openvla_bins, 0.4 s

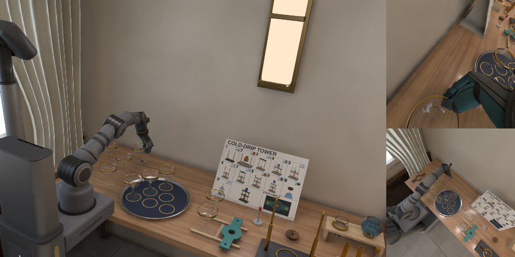R -269 117 1891, -34 56 75, 70 69 -20, 1, tips 12 30 104, 18 42 105, 4 45 105. Base. Camera 977, 8 -92 -39

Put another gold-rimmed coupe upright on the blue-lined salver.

154 108 67 127 150 140 0 128 128 128 128 128 128 128 128 128 128 128 128
